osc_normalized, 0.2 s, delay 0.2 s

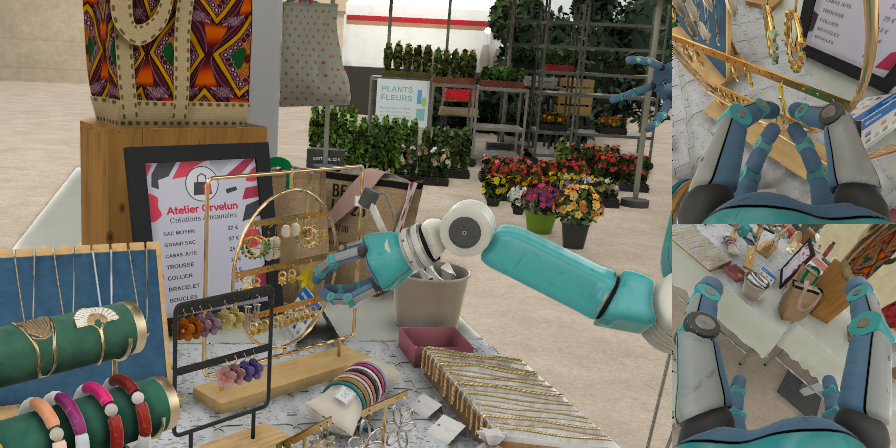R 402 -115 400, 13 94 -30, 95 -20 -22, 126, tips 0 -73 123, 72 0 123, 0 72 123, -72 0 123. L 300 747 140, 70 54 -46, 69 -36 63, 16, tips 0 15 123, 15 0 123, 0 -15 123, -14 0 123. Camera -587 1422 460, 77 -60 -21, -60 -80 5

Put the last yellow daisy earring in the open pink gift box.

[0.000, 0.000, 0.000, 0.000, 0.000, 0.000, -1.00, 0.000, 0.000, 0.000, 0.000, 0.000, 0.000, 0.000, 0.000, 0.000, 0.000, 0.000, 0.000, 0.006, 0.001, 0.000, 0.000, 0.000, 0.000, 0.75, 0.000, 0.000, 0.000, 0.000, 0.000, 0.000, 0.000, 0.000, 0.000, 0.000, 0.000, 0.000]
